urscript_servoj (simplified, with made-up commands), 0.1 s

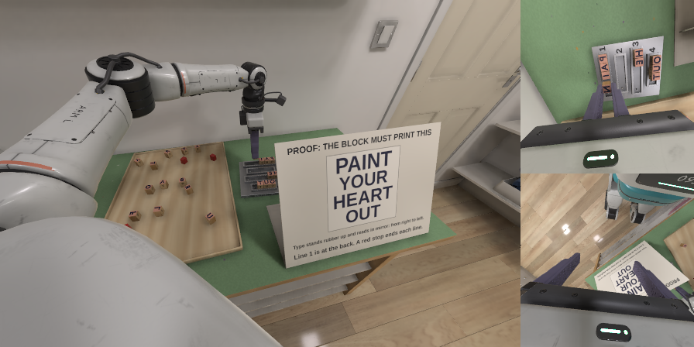R joints 155 31 -114 94 -36 101 -123, 343 -146 377, 0 0 -100, 0 100 0, 128. L joints 103 43 -111 64 -77 83 -30, 576 364 73, 1 0 -100, -75 -66 -1, 19. Torso joints 289. Base. Head 34 43. Camera 139 46 464, 61 41 -68, 56 -83 0
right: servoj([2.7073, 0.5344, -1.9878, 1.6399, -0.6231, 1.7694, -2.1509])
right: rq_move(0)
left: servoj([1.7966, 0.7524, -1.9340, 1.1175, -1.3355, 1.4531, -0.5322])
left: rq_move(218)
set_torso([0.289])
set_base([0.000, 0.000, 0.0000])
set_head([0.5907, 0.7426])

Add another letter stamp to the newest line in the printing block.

left: servoj([1.7930, 0.7529, -1.9342, 1.1179, -1.3366, 1.4496, -0.5328])
left: rq_move(255)
set_head([0.5879, 0.7420])
